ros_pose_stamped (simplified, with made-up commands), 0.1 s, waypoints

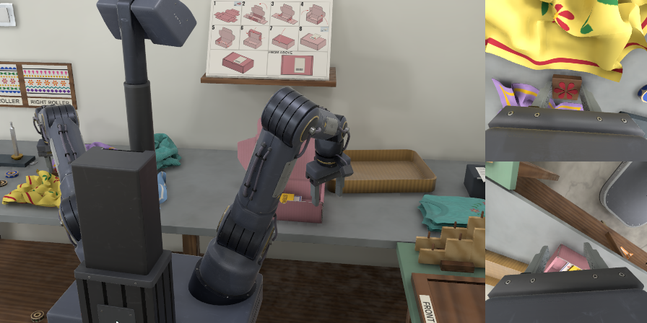R 318 -371 138, 24 0 -97, -63 76 -16, 67. L 579 599 17, 20 6 -98, -31 95 0, 51. Base. Camera -1016 -443 801, 90 21 -39, 22 -98 -1
right_pose: {position: {x: 0.3183, y: -0.3708, z: 0.1377}, orientation: {x: -0.343, y: 0.932, z: -0.043, w: 0.111}}
right_gripper: {position: 0.0665}
left_pose: {position: {x: 0.5786, y: 0.5993, z: 0.0166}, orientation: {x: -0.157, y: 0.982, z: 0.016, w: 0.103}}
left_gripper: {position: 0.0513}
base: {forward: 0.0000, left: 0.0000, turn_left: 0.000}

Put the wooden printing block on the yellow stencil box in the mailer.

left_pose: {position: {x: 0.5772, y: 0.5998, z: 0.0555}, orientation: {x: -0.154, y: 0.983, z: 0.015, w: 0.104}}
left_gripper: {position: 0.0495}
